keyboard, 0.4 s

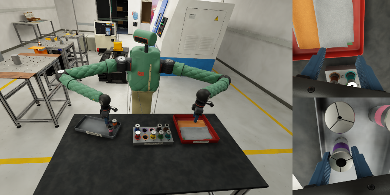R -267 826 851, 0 100 0, 1 0 -100, 37. L 421 690 786, 0 100 -1, -22 0 -98, 56. Base. Camera 1747, 4 56 83, 100 -7 0

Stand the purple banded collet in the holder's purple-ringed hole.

R> r27 x10
